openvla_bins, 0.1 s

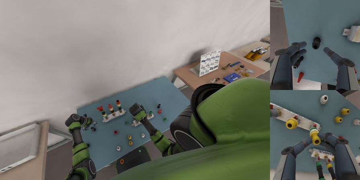R 23 250 841, -9 69 72, -55 57 -61, 13, tips 0 -14 143, 12 15 145, -12 16 145. L -419 349 854, -12 65 75, 89 -27 37, 46, tips 0 32 146, 12 -31 147, -12 -31 147. Base. Camera 1787, 0 -61 -79

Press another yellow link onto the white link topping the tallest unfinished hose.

128 128 128 128 128 128 0 128 125 131 128 131 131 128 131 130 129 131 131 128 128 128 89 128 127 128 128 130 128 128 130 128 128 128 128
